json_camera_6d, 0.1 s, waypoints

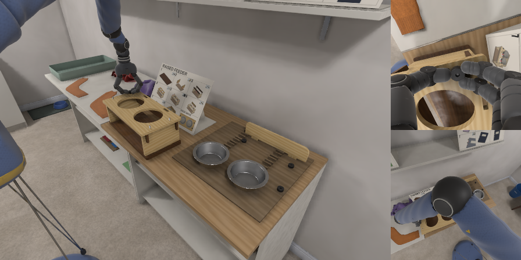R -369 -210 1262, 0 83 56, 92 -23 33, 13, tips 0 -19 157, 15 17 159, -15 16 160. Base. Camera 685, 0 -83 -56
{"arm": {"position": [-0.369, -0.210, 1.262], "rotation": [-0.399, -0.510, 0.762, 0.917, -0.225, 0.329], "gripper": 0.013, "thumb": [0.000, -0.019, 0.157], "index": [0.015, 0.017, 0.159], "middle": [-0.015, 0.016, 0.160]}, "base": [0.000, 0.000, 0.000]}

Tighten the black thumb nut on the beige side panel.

{"arm": {"position": [-0.368, -0.211, 1.264], "rotation": [0.246, -0.539, 0.806, 0.969, 0.138, -0.204], "gripper": 0.000, "thumb": [0.000, -0.008, 0.152], "index": [0.015, 0.007, 0.155], "middle": [-0.015, 0.006, 0.154]}, "base": [0.000, 0.000, 0.001]}
